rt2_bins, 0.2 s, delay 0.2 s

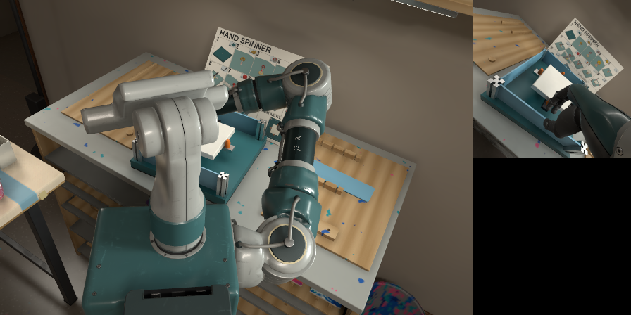R 512 -2 986, 3 -1 -100, 89 -45 3, 16, tips 15 31 124, 24 62 125, 7 62 125, -10 40 66, -21 39 60. Base. Camera -275 -7 1708, 72 -14 -68, -11 -99 9

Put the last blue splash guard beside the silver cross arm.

0 128 128 128 128 128 128 212 128 128 128 128 128 128 128 128 128 128 128 128 128 128 128 128 128 128
